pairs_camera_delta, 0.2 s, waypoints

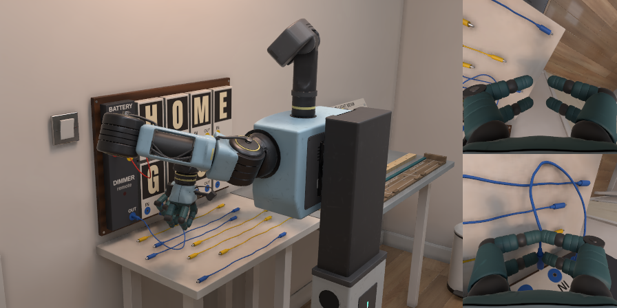R -209 220 1771, -35 93 -12, -55 -31 -78, 0, tips 19 -4 107, 19 6 108, -19 10 107, -19 -9 107. L -143 211 1505, -12 98 16, -23 13 -97, 18, tips 19 17 109, 19 -17 109, -19 -17 109, -19 17 109. Base. Camera 741, 1 -96 -27

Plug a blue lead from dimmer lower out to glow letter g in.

R: position x=+0 y=+0 z=+0 rotation rx=-0.1 ry=+0.0 rz=+0.1 thumb thumb_x=+0 thumb_y=+13 thumb_z=-12 index index_x=+0 index_y=-21 index_z=-22 middle middle_x=+0 middle_y=-20 middle_z=-19 ring ring_x=+0 ring_y=+20 ring_z=-19 | L: position x=+0 y=+0 z=+0 grip=+1 thumb thumb_x=+0 thumb_y=+0 thumb_z=+1 index index_x=+0 index_y=-1 index_z=+0 middle middle_x=+0 middle_y=+0 middle_z=+0 ring ring_x=+0 ring_y=+1 ring_z=+0 | base forward=+0 left=+0 turn_left=+0.0
